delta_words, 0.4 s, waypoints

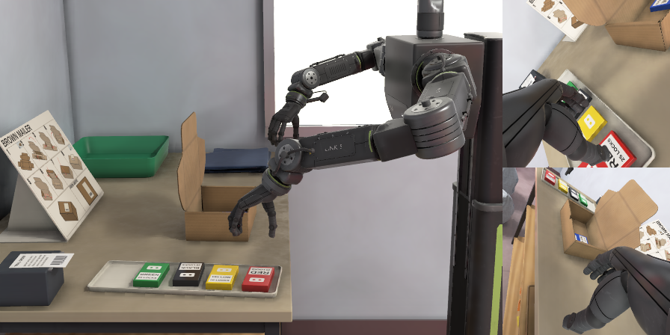R 98 463 2096, -3 100 -4, -66 -5 -75, 62, tips 13 2 104, 17 76 106, 3 77 105, -11 77 102, -23 78 90. L -2 524 1483, 0 100 0, 94 0 -33, 62, tips 13 -2 104, 17 -77 106, 3 -77 105, -10 -77 102, -23 -78 91. Base. Camera 1425, 0 25 97, 100 2 0

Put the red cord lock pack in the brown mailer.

R right 0 close 1t500500500i500500500m500500500r500500500 L right 6 down 38 near 46 ccw 10 open 1t500500500i500500500m500500500r500499500l500500500 B500500500
